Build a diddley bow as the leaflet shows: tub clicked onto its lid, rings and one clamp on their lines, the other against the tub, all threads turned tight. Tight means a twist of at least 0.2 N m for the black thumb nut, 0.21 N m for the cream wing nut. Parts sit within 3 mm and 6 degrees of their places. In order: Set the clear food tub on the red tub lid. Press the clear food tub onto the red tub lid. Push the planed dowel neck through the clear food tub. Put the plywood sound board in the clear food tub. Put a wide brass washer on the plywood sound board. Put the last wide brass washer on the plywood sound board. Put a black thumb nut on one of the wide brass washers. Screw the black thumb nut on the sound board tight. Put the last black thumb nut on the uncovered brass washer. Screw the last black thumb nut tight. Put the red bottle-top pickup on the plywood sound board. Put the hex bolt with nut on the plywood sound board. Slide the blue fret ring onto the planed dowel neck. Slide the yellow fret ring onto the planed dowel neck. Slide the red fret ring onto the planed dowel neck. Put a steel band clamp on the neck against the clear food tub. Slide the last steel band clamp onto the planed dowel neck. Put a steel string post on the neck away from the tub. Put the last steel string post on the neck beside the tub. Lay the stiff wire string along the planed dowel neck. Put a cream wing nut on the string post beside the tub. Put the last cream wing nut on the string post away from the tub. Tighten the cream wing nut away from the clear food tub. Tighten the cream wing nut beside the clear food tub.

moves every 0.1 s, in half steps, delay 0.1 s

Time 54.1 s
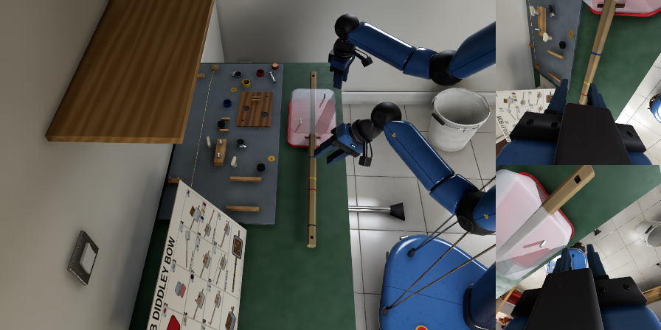C554 R560764528500600501552499586033e621708481 L535754440435576504576565494040e615717371

B520458543
B524451551
B526446556
B527444560
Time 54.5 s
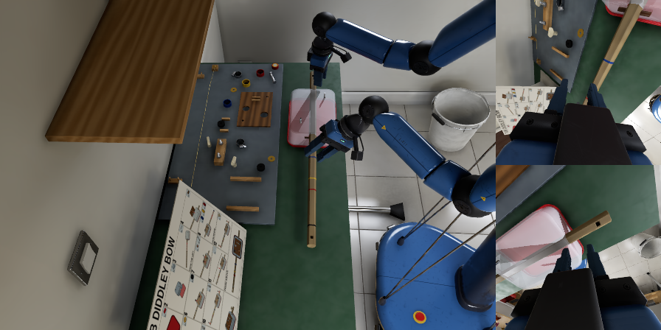C554 R542765534500600500541499591033e609708492 L528754443435576496576565503040e614717382

B528444561
B527446559
B525450555
B522455549
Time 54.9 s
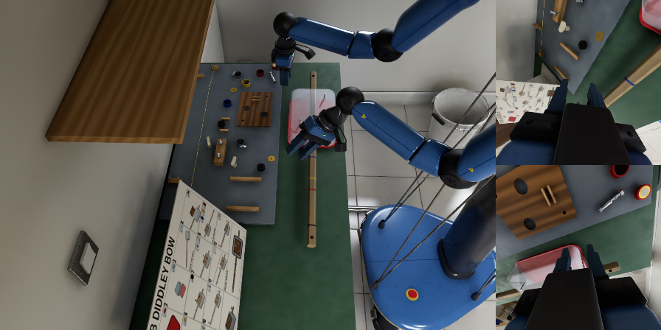C554 R508765536500600500522500598033e580708510 L513754445437576483574565518040e610717405

B518462541
B513471531
B508481520
B504492509
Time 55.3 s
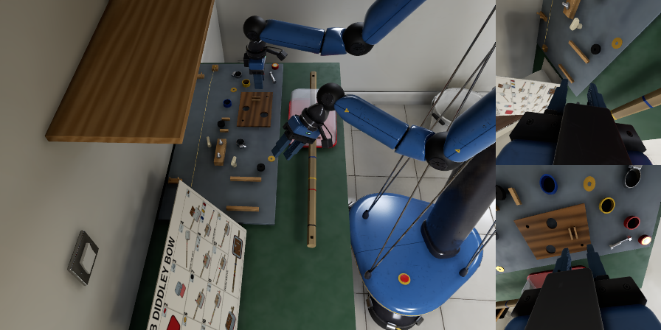C554 R489766535501600500510500599033e566708516 L505755444440576476571565527040e607717414

hold
hold
hold
hold
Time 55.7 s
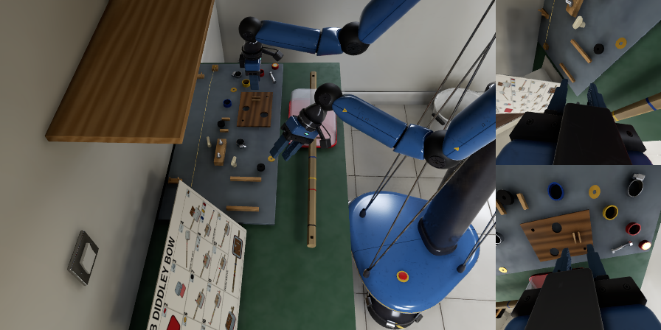C554 R489765533500600501509499600033e566708516 L505754443440576475571565528040e607717414

hold
R496518503 B500500500
R496532501500498500500
R496536499
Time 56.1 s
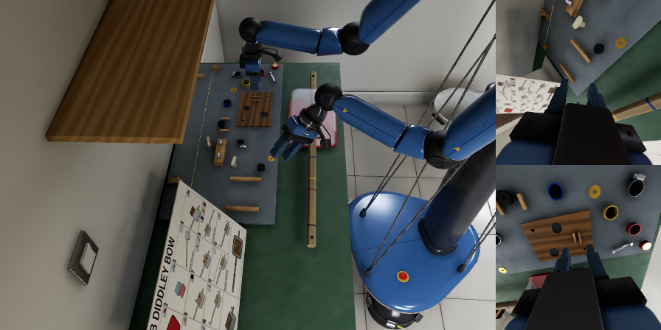C554 R488767534500600500509500600033e566708516 L505754444440576475571565527040e607717414

R496532499498498500500
R498520500
hold
hold
